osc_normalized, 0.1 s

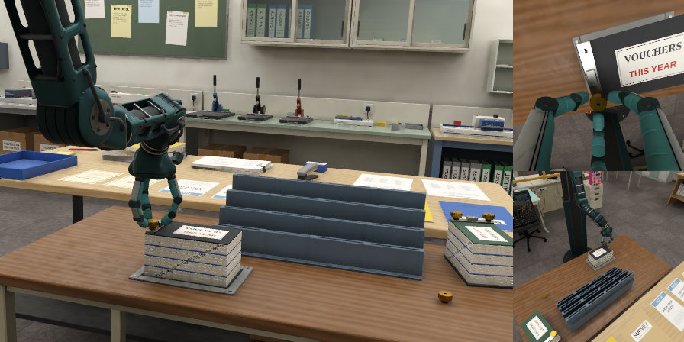R 469 169 133, 0 -1 -100, -37 -93 1, 36, tips 0 -26 152, 23 13 153, -23 14 152. Base. Camera -288 -652 461, 80 58 -19, 59 -80 4

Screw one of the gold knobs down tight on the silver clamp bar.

[0.003, -0.001, -0.001, 0.005, 0.004, 0.330, 0.52, 0.000, 0.000, 0.000, 0.000, 0.000, 0.000, 0.000, 0.000, 0.000, 0.000, 0.000, 0.000]
